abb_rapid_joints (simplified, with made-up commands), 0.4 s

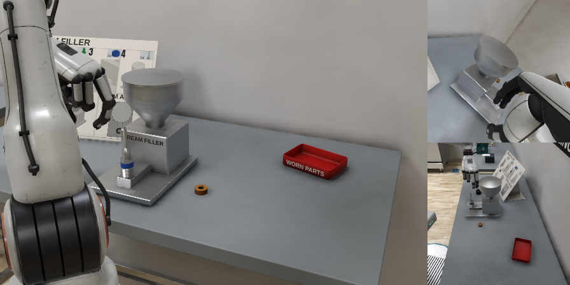R joints -63 25 83 -69 118 90, 409 410 157, 0 -2 -100, 44 -90 2, 50, tips 21 31 176, 34 102 178, 9 102 178, -14 57 94, -31 55 85. Torso joints 465. Base. Camera -225 -498 566, 71 58 -40, 64 -77 1
MoveAbsJ [-62.6,25.3,82.8,-69.5,118.4,89.7], v10, fine, tool0;
g_MoveTo 49.8;
Set_thumb [21.5,30.7,176.4];
Set_index [33.8,101.7,177.7];
Set_middle [9.0,102.0,178.0];
Set_ring [-14.0,56.7,93.9];
Set_little [-30.6,55.2,84.8];
Set_torso [464.6];
Set_base [0.0,0.0,0.0];

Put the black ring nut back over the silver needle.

MoveAbsJ [-66.5,38.8,69.3,-68.6,120.1,92.1], v300, fine, tool0;
Set_thumb [21.7,30.4,176.3];
Set_middle [8.8,102.3,177.9];
Set_ring [-14.1,57.2,93.4];
Set_little [-30.2,55.7,84.4];
Set_base [-0.1,0.0,0.0];
